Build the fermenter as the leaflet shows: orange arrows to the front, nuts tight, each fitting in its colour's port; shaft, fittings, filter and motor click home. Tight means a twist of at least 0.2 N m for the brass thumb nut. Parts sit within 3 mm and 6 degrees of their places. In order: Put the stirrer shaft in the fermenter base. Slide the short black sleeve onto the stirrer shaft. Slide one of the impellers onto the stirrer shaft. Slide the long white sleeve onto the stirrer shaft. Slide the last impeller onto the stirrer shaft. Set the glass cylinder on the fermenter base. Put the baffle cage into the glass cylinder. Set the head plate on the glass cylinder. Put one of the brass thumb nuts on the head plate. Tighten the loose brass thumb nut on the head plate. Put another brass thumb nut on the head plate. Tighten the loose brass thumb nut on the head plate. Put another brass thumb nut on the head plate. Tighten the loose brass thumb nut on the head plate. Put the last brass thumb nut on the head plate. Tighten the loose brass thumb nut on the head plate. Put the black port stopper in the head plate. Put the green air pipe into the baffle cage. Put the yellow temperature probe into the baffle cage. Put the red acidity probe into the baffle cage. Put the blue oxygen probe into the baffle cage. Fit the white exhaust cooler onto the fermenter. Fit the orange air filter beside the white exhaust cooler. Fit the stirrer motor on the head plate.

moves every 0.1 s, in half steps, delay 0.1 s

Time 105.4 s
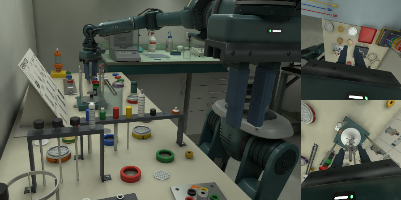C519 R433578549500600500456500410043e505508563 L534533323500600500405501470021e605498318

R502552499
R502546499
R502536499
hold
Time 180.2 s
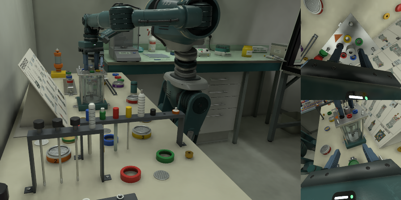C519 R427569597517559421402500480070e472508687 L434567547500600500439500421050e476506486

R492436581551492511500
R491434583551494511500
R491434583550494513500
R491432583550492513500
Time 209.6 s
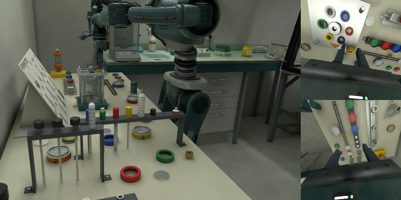C519 R423533641500600500405500469070e476499690 L440566564500600500446500584034e473503497

L500500500500392500500
L500500500500392500500
L500500500502392501500
L500500500502392501500
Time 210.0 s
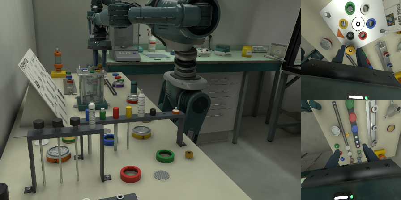C519 R423533641500600500405500469070e476499690 L440566564500600500402500521034e473504497

L500500500500392500500
L500500500500392500500
L500500500500394500500
L500500500502394501500
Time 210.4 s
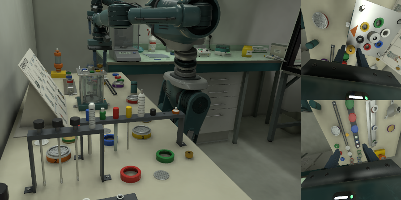C519 R423533641500600500405500469070e476499690 L440566564500600500416500446034e473504497

L500500500502392501500
L500500500500392500500
L500500500501392498500
L499500502502392501500
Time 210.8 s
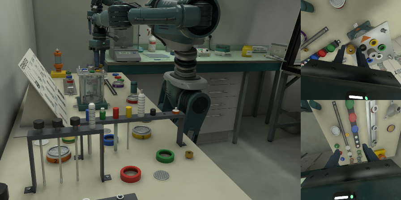C519 R423533641500600500405500469070e476499690 L440566564500600500479500402034e473505497

L500500500500392500500
L500500500500392500500
L500500500500392500500
L500500500500392500500
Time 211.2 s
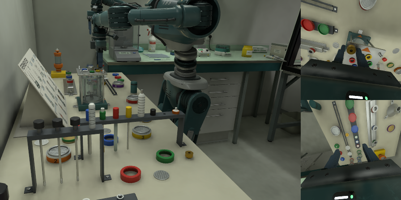C519 R423533641500600500405500469070e476499690 L440566564500600500554500416034e473506497

L500500500500392500500
L500500500500392500500
L500500500502400501500
L500500500502436501500
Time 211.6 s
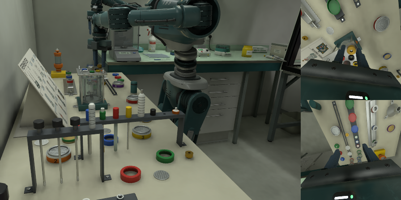C519 R423533641500600500405500469070e476499690 L440566564500600500597500477034e473507497

hold
hold
hold
L500500500500500500466
hold
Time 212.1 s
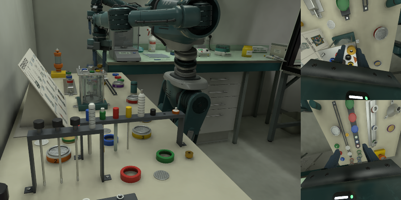C519 R423533641500600500405500469070e476499690 L440566564500600500599500488034e473507497

hold
L497500501500500500500
L497500501500524500500
L497500501500564500500
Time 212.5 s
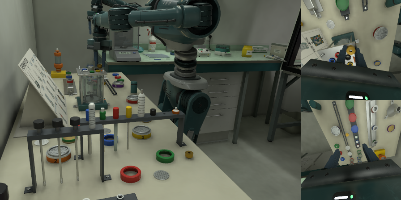C519 R424533641500600500405500469070e476499690 L440566564500600500599500486026e473507497

L497500501500596500500
L497500501500608500500
L497500501498610499500
L497500501497610501500
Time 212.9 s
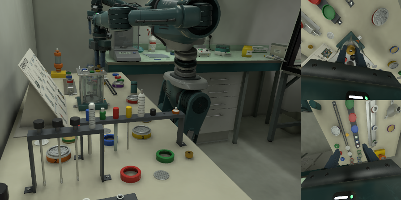C519 R424533641500600500405500469070e476499690 L440566564500600501569500428026e473506497

L497500501499610502500
L497500501500610500500
L497500501500608500500
L497500501499608502500
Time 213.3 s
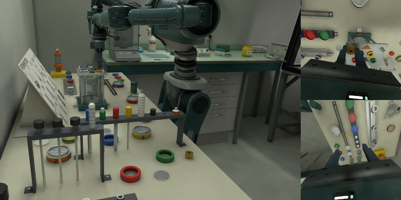C519 R424533641500600500405500469070e476499690 L441566564500600500497500400026e473505497

L497500501499610502500
L497502501499610502500
L497502501499610502500
L497502501499610502500
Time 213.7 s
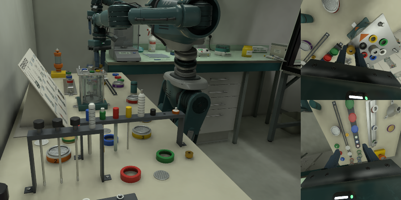C519 R424533641500600500405500469070e476499690 L440566564501600500428501431026e473504497

L497502501499610502500
L497502501499610502500
L497502501499610502500
L497502501499608502500
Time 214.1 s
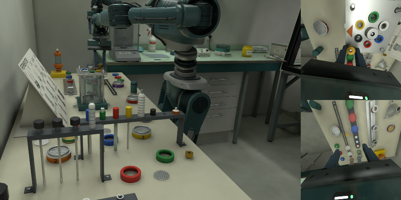C519 R424533641500600500405500469070e476499690 L440566564501600500400501503026e473504497

L497502501499608502500
L497502501499610502500
L497502501499610502500
L497502501499610502500
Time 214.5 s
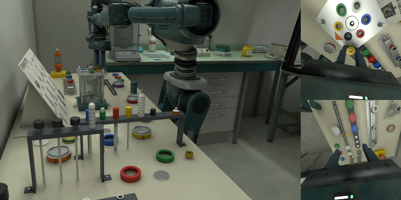C519 R424533641500600500405500469070e476499690 L440566564501600500431500573026e473503497

L497502501500610500500
L497502501500610500500
L497502501500608500500
L497502501500608500500
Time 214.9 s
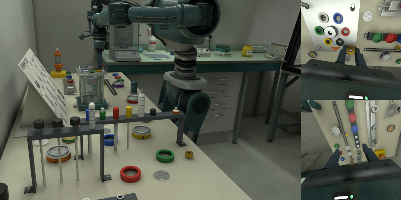C519 R424533641500600500405500469070e476499690 L440566564500600500503500600026e473503497

L497502501500610500500
L497502501500610500500
L497502501500586500500
L497502501500544500500
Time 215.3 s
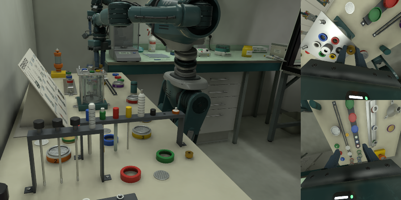C519 R424533641500600500405500469070e476499690 L440567564500600500572500570026e473503497

hold
hold
L497502501500500500510
L497502501500500500508
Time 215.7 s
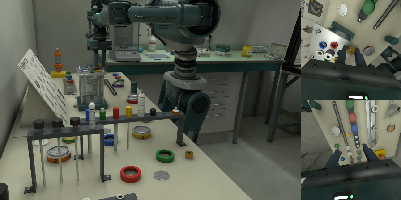C519 R424533641500600500405500469070e476499690 L440567564500600500579500562026e473503497

hold
hold
L501498498500494500500
L500498500500458500500
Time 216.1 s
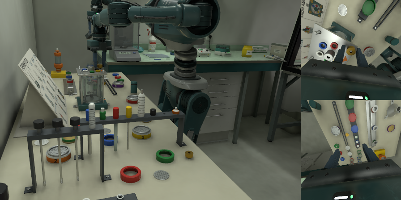C519 R423533641500600500405500469070e476499690 L440567564500600500579500562034e473503498

L500500500500416500500
L500500500500396500500
L500500500502392501500e500512500
L500500500502392501500
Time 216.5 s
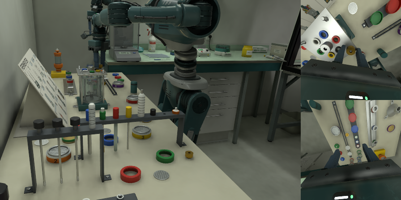C519 R423533641500600500405500469070e476499690 L440567564500600500531500595034e473504497

L500502500500392500500
L500500500500392500500
L502500501500392500500
L501500498500392500500
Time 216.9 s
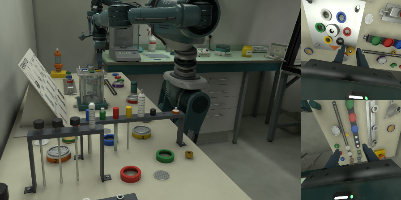C519 R423533641500600500405500469070e477498690 L440567564500600500454500589034e473505497

L500500500500394500500
L500500500502392501500
L500500500502392501500
L500500500500392500500
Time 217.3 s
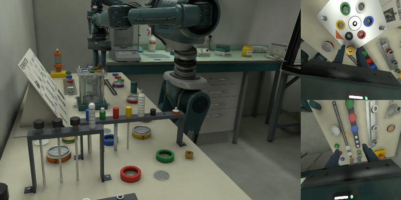C519 R423533641500600500405500469070e477498690 L440567564500600500405500530034e473505497

L500500500500392500500
L499500502500392500500e499496502
L500500500500392500500
L500500500502394501500
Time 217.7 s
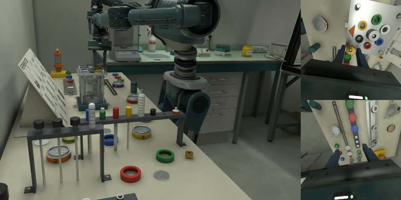C519 R423533641500600500405500469070e476499690 L440567564500600500411500454034e473505497

L500498500502394501500
L500500500500392500500
L500500500500392500500
L500500500500392500500
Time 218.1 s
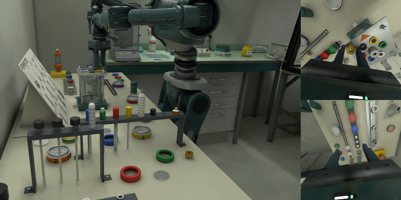C519 R423533641500600500405500469070e476499690 L440567564500600500469500405034e473506497

L500500500500398500500
L500500500500436500500
L500500500500476500500
hold
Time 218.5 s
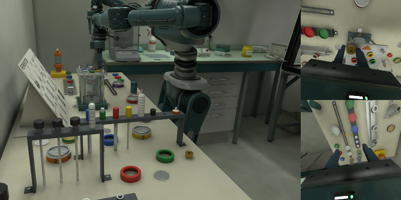C519 R423533641500600500405500469070e476499690 L440567564500600500526500403034e473506497

hold
L500500500500500500466
hold
hold
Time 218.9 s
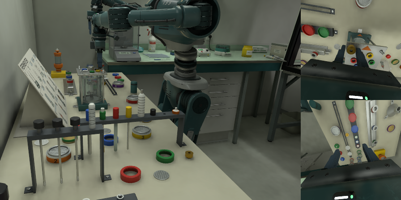C519 R423533641500600500405500469070e476499690 L440567563500600500527499404026e473507497

hold
L499500502502508501500
L499500502500544500500
L499500502500582500500
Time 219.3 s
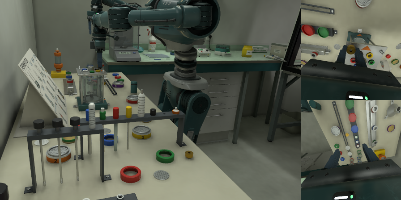C519 R423533641500600500405500469070e476499690 L440567564500600500522500402026e473506497

L500500500500602500500
L500500500500606500500
L500500500500606500500
L500500500500606500500
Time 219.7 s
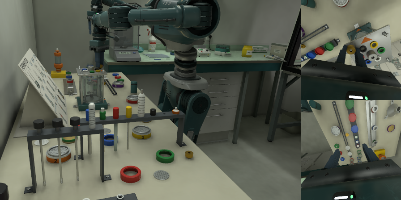C519 R423533641500600500405500469070e476499690 L440567564500600500451500413026e473506497

L500500500500608500500
L500500500498608499500
L498500499498606499500
L498500499500606500500
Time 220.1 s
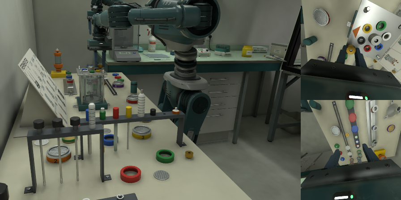C519 R423533641500600500405500469070e476499690 L440567564500600500404500472026e473505497

L498502499500606500500
L498502499500606500500
L498500499500606500500
L497500498499606502500
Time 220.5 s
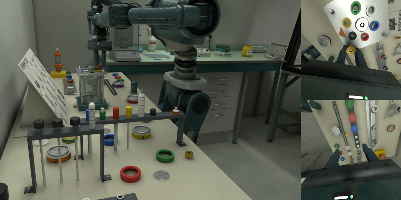C519 R424533641500600500405500469070e476499690 L441567564500600500412500547026e473504497

L497500498499606502500
L497502498499606502500
L496502500499606502500
L496502500499608502500
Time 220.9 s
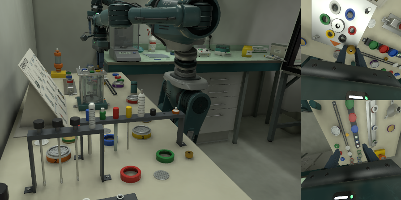C519 R424533641500600500405500469070e476499690 L441567564500600500470500595026e473504497

L496502500499608502500
L496502500499600502500
L495502501499562502500
L496502502499524502500
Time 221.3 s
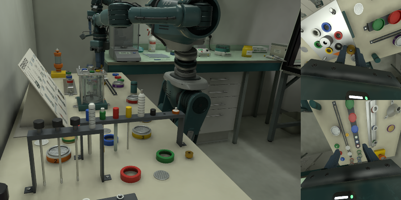C519 R424533641500600500405500469070e476499690 L441567563501600500541499591026e473503497

hold
hold
L496500502499500502510
L496500502499500502508
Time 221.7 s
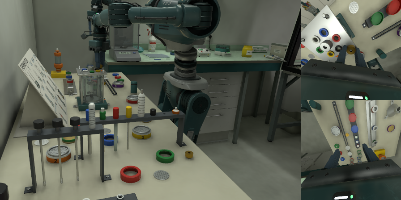C519 R424533641500600500405500469070e476499690 L441567563501600500545499589026e473503497

hold
hold
hold
hold
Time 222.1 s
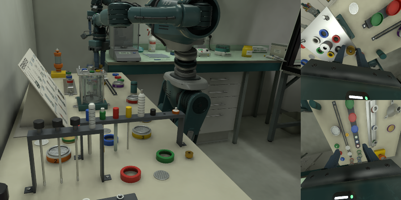C519 R423533641500600500405500469070e476499690 L440567564500600500545500589034e473503498

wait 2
R515526511500494500497 L502476497501498498500
R528556523500488500500 L505454491501496498500
R538580534500486500500 L511448474500486500500
R538594534500486500500 L519456456500476500500
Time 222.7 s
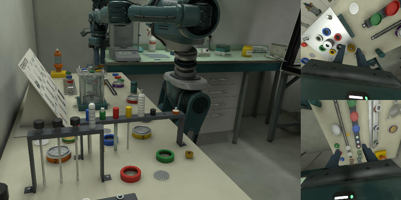C519 R427540644500600500407500464067e484499693 L441561563501600500543499590034e474499494

R532604528500488500500 L528468428500462500500
R523610520500490500500 L536476410500450500500
R515612511500494500500 L540480400501446498500
R509612508500496500500 L540480400501446498500
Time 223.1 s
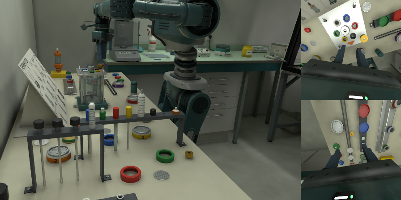C519 R433563650500600500410500456067e491498695 L448554547500600501514499599034e480496476

R504614505 L540482400500446500500
R502612501 L541482401498444499500
R500602500 L542482400498444499500
R502588501 L540480400498446499500
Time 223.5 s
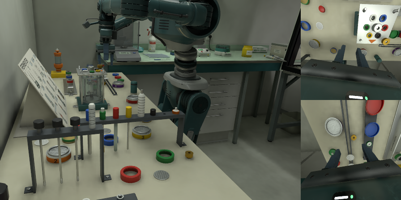C519 R434587650500600500411500455067e485502693 L456550526500600501474499597034e494494458

R502566501 L540480400500446500500
R500544500 L541480401501446498500
R500522500 L541480401499446497500
L541480401498446499500
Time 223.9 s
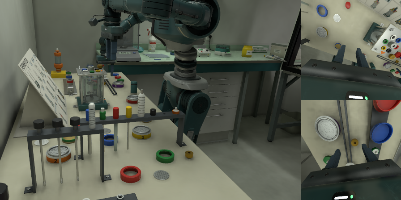C519 R434600650500600500411500455067e481505692 L465545505500600501439499579034e513493444

R500500500 L540480400498446499500e601494457
L540480400500446500500
L540480403498446499500
L541480401498446499500
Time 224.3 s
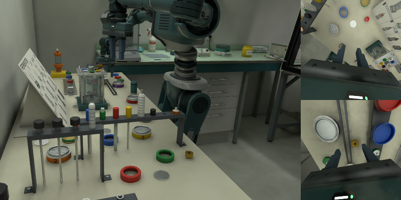C519 R434600650500600500411500455067e481505692 L474541484500600501413499549034e535493436

L540480400498446499500
L540480400500444500500
L540480403498446499500
L539482405498448499500
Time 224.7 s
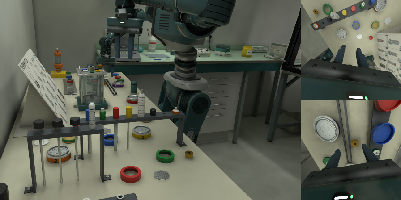C519 R434600650500600500411500455067e481505692 L483537463500600501400499510034e553496435

L534484413498452499500
L530484425500458500500
L523488444500470500500
L515492462498480499500
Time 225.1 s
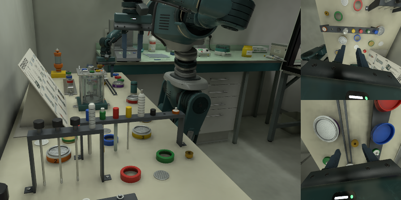C519 R434600650500600500411500455067e481505692 L490533446500600501403500477034e562497436

L507496481498490499500
hold
hold
hold
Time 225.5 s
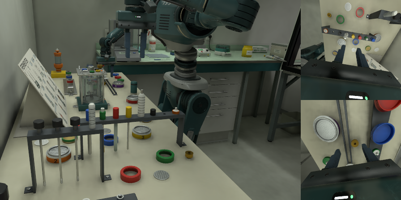C519 R434600650500600500411500455067e481505692 L492533442500600500404500471034e563497436

hold
hold
hold
L499502502
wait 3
R499518497
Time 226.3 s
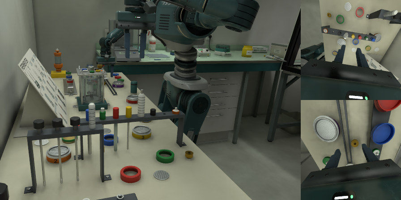C519 R434600650500600500411500455067e481505692 L491533442500600500404500471034e563497436

R498534496
R498542496
R497540498
R500534500
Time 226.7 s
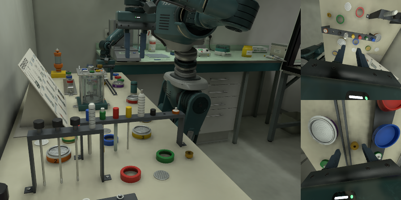C519 R433607650500600500411500455067e478509690 L491533442500600500404500471034e563497436

R500526500
R500514500
hold
R500500500
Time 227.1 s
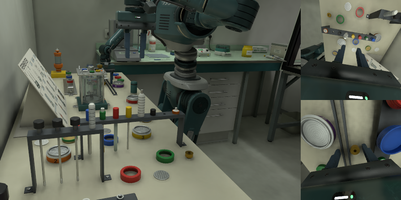C519 R433611650500600500411500455067e476510689 L491533442500600500404500471034e563497436

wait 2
R500500500500500500460
R500500500500500500460
R500500500500500500460
R498500499499500502460
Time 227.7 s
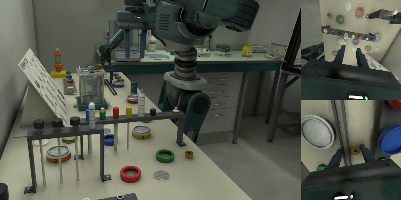C519 R434611650501600501410501455052e477510689 L492533442500600500404500471034e563497436

R493500496499500502460
R493500496499498502460
R493500496499496502460
hold
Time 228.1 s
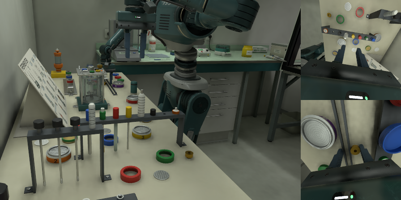C519 R434611650501600501409501458051e477510689 L492533442500600500404500471034e563497436

hold
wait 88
R493500496499494502515
hold
hold
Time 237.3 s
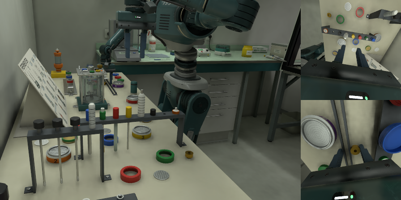C519 R433611650500600500410501457058e476510689 L492533442500600500404500471034e563497436

hold
R500498500
hold
hold
